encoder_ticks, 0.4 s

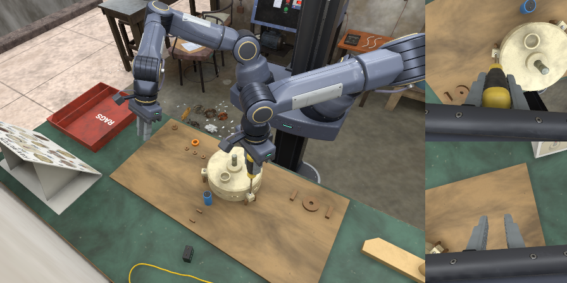R joints 48 51 75 91 98 -75 48, 570 -289 1045, 34 -6 -94, -17 -99 0, 24. L joints 6 45 44 81 133 -81 19, 513 82 1071, 0 0 -100, -46 -89 0, 29. Torso joints 577. Base. Camera 917 270 1673, -52 -41 -75, -56 83 -7
2589,2629,2900,3085,3165,1196,2589,24,2112,2560,2544,2967,3562,1128,2263,29,577,0,0,2048

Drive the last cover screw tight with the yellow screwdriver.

2589,2628,2900,3084,3165,1195,2589,24,2166,2601,2645,2971,3491,1088,1685,0,577,0,0,2048
